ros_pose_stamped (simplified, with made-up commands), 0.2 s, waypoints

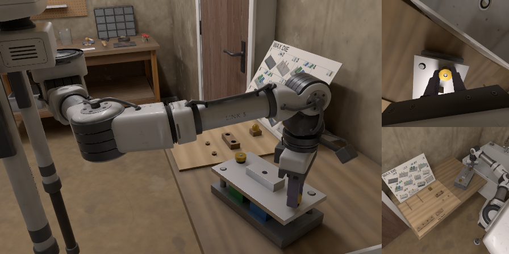R 662 -440 99, 0 0 -100, -78 -63 0, 27. Base. Camera 305 -868 519, 28 86 -43, 94 -33 -5
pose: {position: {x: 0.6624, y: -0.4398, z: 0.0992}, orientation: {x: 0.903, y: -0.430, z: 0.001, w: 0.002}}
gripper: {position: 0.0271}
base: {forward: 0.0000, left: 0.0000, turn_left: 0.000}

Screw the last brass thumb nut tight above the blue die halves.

pose: {position: {x: 0.6612, y: -0.4381, z: 0.0993}, orientation: {x: 0.752, y: -0.659, z: 0.002, w: -0.002}}
gripper: {position: 0.0001}
base: {forward: 0.0001, left: 0.0001, turn_left: 0.000}
